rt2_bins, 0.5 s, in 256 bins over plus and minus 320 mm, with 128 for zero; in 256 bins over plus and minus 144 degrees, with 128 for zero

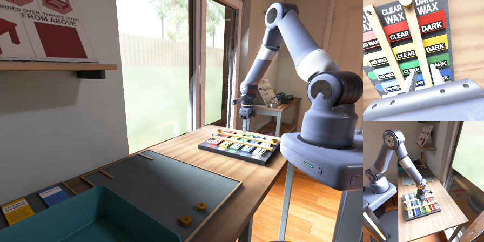R 168 -401 88, 0 0 -100, -62 -78 0, 37. Base. Camera 589 591 395, -7 -97 -24, -100 7 -1

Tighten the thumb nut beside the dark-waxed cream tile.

0 109 145 128 128 128 173 170 128 128 128
